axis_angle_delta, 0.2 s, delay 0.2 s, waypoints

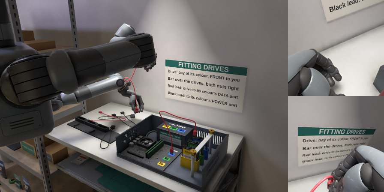R 654 164 376, 16 34 -93, 93 -36 3, 0, tips 16 40 123, 24 55 126, 6 44 120, -14 43 56. L 659 281 100, -5 -41 -91, -95 -27 17, 26, tips 17 -25 124, 25 -68 125, 6 -68 124, -13 -40 67. Base. Camera 10 -790 636, 51 79 -34, 83 -55 -3

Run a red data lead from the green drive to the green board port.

right position: 2.5 -0.6 0.0; rotation: -0.01 0.00 1.00 16.9; gripper: 0.1; thumb: 1.0 3.9 -2.2; index: -0.3 -3.4 -1.8; middle: 0.0 -0.9 -0.6; ring: 0.0 0.0 0.0
left position: 3.3 0.6 1.2; rotation: -0.03 -0.14 -0.99 12.3; gripper: 2.6; thumb: 0.0 0.0 0.0; index: 0.0 0.0 0.0; middle: 0.0 -0.1 0.0; ring: 0.0 0.0 0.0
base: 0.0 0.0 0.0
